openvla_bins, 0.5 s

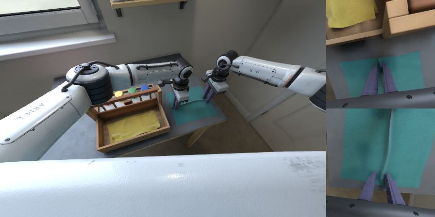R 260 -58 660, 0 53 85, -27 -82 51, 27. L 75 -14 632, 0 53 85, -27 -82 51, 13. Base. Head -2 58. Camera 542, 0 -53 -85

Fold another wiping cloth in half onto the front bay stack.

128 128 128 128 126 128 47 129 128 128 128 129 128 15 128 128 128 128 128
